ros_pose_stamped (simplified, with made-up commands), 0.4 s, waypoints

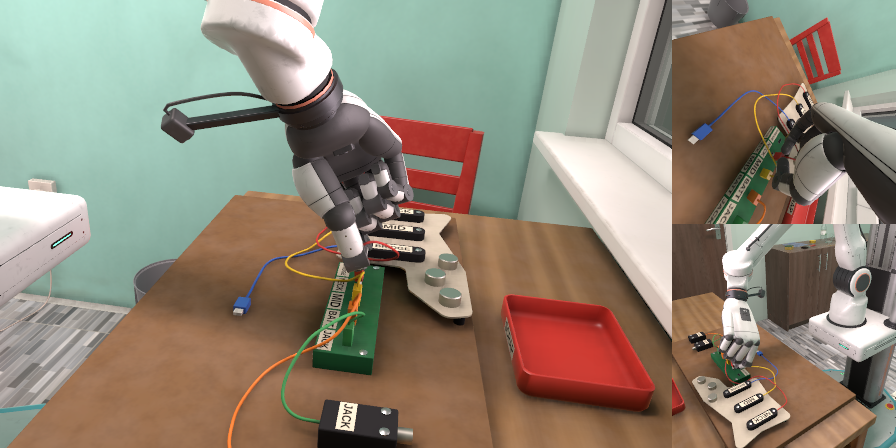R 612 25 824, 44 -18 -88, 1 98 -19, 0, tips 24 51 155, 26 79 156, 9 64 89, -14 60 79, -31 60 72. Base. Camera 645 -515 1106, -12 91 -40, 99 15 6
pose: {position: {x: 0.6122, y: 0.0252, z: 0.8236}, orientation: {x: -0.014, y: 0.970, z: -0.095, w: 0.224}}
gripper: {position: 0.0000}
thumb: {thumb_x: 0.0240, thumb_y: 0.0506, thumb_z: 0.1547}
index: {index_x: 0.0264, index_y: 0.0792, index_z: 0.1559}
middle: {middle_x: 0.0094, middle_y: 0.0636, middle_z: 0.0892}
ring: {ring_x: -0.0140, ring_y: 0.0603, ring_z: 0.0794}
little: {little_x: -0.0311, little_y: 0.0596, little_z: 0.0719}
base: {forward: 0.0000, left: 0.0000, turn_left: 0.000}

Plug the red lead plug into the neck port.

pose: {position: {x: 0.6115, y: 0.0258, z: 0.8213}, orientation: {x: -0.014, y: 0.970, z: -0.095, w: 0.223}}
gripper: {position: 0.0003}
thumb: {thumb_x: 0.0253, thumb_y: 0.0596, thumb_z: 0.1502}
index: {index_x: 0.0278, index_y: 0.0712, index_z: 0.1518}
middle: {middle_x: 0.0094, middle_y: 0.0632, middle_z: 0.0894}
ring: {ring_x: -0.0142, ring_y: 0.0606, ring_z: 0.0789}
little: {little_x: -0.0304, little_y: 0.0592, little_z: 0.0724}
base: {forward: -0.0001, left: 0.0000, turn_left: 0.000}
